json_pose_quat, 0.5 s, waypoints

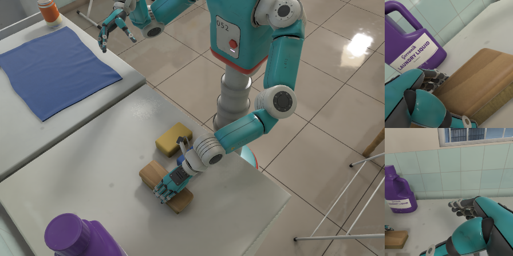R 376 -116 262, 31 79 -53, 94 -34 4, 63, tips 10 -8 81, 14 69 82, 3 70 83, -8 70 80, -19 69 68. L 500 163 32, 20 -29 -94, -98 1 -21, 56, tips 10 4 82, 14 -62 82, 3 -61 83, -8 -61 80, -18 -70 67. Camera 671 448 729, -41 -43 -81, -70 71 -2
{"right": {"position": [0.376, -0.116, 0.262], "rotation": [0.264, -0.712, -0.509, -0.404], "gripper": 0.063, "thumb": [0.010, -0.008, 0.081], "index": [0.014, 0.069, 0.082], "middle": [0.003, 0.070, 0.083], "ring": [-0.008, 0.070, 0.080], "little": [-0.019, 0.069, 0.068]}, "left": {"position": [0.500, 0.163, 0.032], "rotation": [0.028, 0.682, -0.709, 0.176], "gripper": 0.056, "thumb": [0.010, 0.004, 0.082], "index": [0.014, -0.062, 0.082], "middle": [0.003, -0.061, 0.083], "ring": [-0.008, -0.061, 0.080], "little": [-0.018, -0.070, 0.067]}}

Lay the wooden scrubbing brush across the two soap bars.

{"right": {"position": [0.377, -0.116, 0.262]}, "left": {"position": [0.472, 0.151, 0.088], "rotation": [0.029, 0.679, -0.712, 0.175], "gripper": 0.041, "thumb": [0.012, -0.041, 0.076], "index": [0.013, -0.036, 0.079], "middle": [0.002, -0.047, 0.080], "ring": [-0.008, -0.055, 0.080]}}
